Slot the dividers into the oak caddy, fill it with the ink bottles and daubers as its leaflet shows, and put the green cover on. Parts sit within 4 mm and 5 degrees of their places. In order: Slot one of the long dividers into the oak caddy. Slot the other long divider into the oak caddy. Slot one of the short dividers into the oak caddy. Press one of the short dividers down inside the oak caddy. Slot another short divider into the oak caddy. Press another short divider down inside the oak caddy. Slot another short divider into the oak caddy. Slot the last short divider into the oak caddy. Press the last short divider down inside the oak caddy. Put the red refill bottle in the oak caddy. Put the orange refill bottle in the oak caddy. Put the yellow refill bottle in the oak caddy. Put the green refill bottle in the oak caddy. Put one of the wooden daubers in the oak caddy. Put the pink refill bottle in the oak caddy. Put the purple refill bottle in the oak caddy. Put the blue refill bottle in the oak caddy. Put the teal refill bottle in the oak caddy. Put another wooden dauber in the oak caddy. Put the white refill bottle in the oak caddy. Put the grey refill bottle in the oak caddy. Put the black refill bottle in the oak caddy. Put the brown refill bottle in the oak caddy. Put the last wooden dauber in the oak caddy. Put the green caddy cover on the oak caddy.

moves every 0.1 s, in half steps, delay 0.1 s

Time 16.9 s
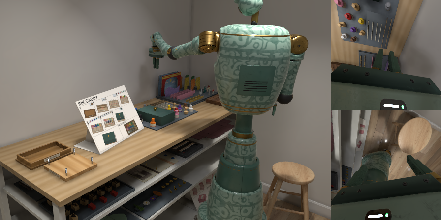C519 R681677752501600500600499493110e680621680 L485607802500600500423500563016e516568739

R501554497e504542500 L500552500e501552502
R501550497e504542500 L500550500e501550502
R500542500e501542502 L502544499e501550502
R500540500500500500500e501542502 L500540500e499548503
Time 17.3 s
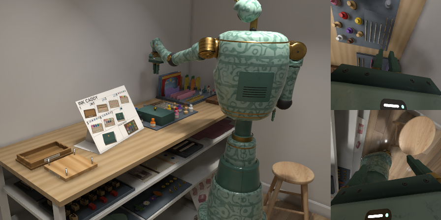C519 R681688752501600500600499493110e680632680 L485619802500600500423500563016e516582739

R500542500e500542500 L500542500e499548503
R499540498e498542501 L499538498e499548503
R499540498e500542500 L501540497e502550504
R500540500e500542500 L502540499e500548504
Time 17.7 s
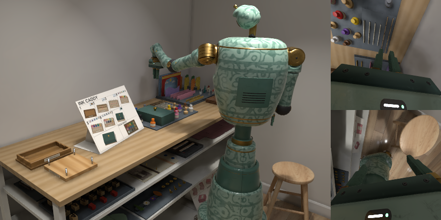C519 R680696752501600500600499493110e680639680 L484626802500600500423500563016e516590739

R500542500e501542502 L500542500e499548503
R500538500e498542501 L500540500e500548504
R502536499e498542501 L500538500e500548504
R502540499e500542500 L502540499e500550504
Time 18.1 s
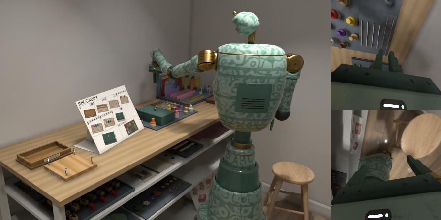C519 R680706752501600500600499493110e680650680 L485636802500600500423500563016e516603740

R499542498e500542500 L499542498e499550503
R499542498e500542500 L500542500e499548503
R500540500e501542502 L499540498e497548503
R500538500e501542502 L501538497e497548503
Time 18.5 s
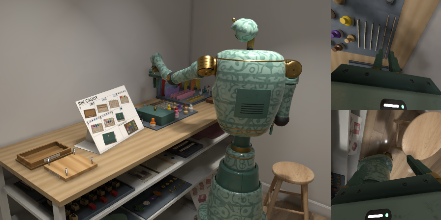C519 R680715752501600500600499493110e680659680 L484645802500600500423500563016e516614741

R500538500e500540500 L502538499e497548503
R502538499e498540501 L500538500e494546502
R500538500e498540501 L499536498e491544499
R500536500e500540500 L499536498e486544497
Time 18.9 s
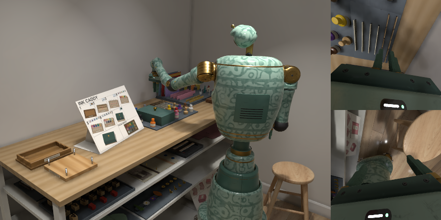C519 R681723752501600500600499493110e680668680 L485654802500600500423500563016e514624741

R500532500e498542501 L500532500e478538494
R500526500e496542500 L502526499e469532489
R500518500e496528500 L501516497e468514486
Le474496485
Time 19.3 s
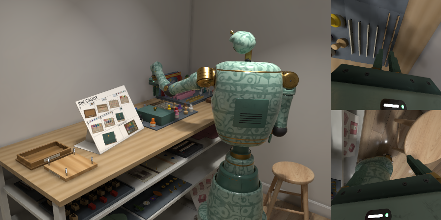C519 R680730752501600500600499493110e679675680 L485660802499600500423500563016e510630739

R500500500
hold
hold
hold
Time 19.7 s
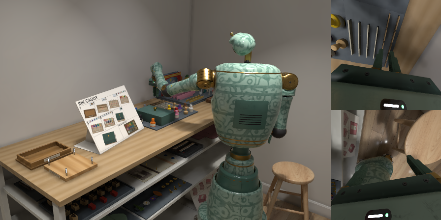C519 R680730752501600500600499493110e679676680 L485660802500600500423500563016e507630737

hold
Le485488491
Le471474482
L499498498e467468479
